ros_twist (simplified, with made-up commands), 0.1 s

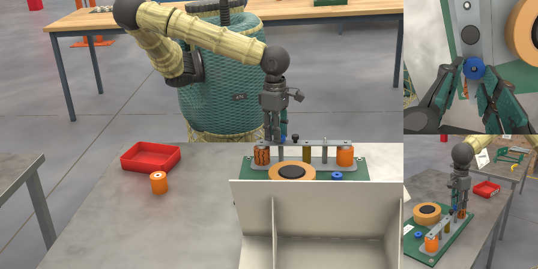R 713 -27 105, 0 -1 -100, 69 -72 1, 31. Camera 1928 -448 754, -89 14 -44, 20 97 -10

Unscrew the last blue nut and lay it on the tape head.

twist: {linear: {x: 0.028, y: -0.010, z: 0.001}, angular: {x: -0.01, y: 0.01, z: 2.01}}
gripper: {position: 0.021}
